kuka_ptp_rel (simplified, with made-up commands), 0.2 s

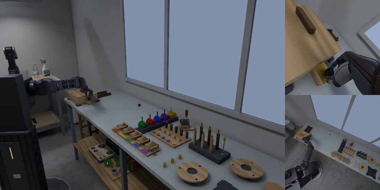R joints 83 42 -99 62 57 -58 69, 652 -332 74, 0 0 -100, 82 -57 0, 14, tips 12 21 104, 13 57 105, 5 38 58, -8 34 53, -18 34 47. Torso joints 642. Base. Camera -1334 -833 732, 95 -2 -31, -3 -100 -2

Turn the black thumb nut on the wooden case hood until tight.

PTP_REL {A1 -0.01, A2 -0.03, A3 0.00, A4 -0.06, A5 0.01, A6 0.01, A7 -0.02}
GRIP(18.6)
SET_thumb({thumb_x -3.0, thumb_y -1.5, thumb_z 0.1})
SET_index({index_x 2.2, index_y 1.4, index_z 0.0})
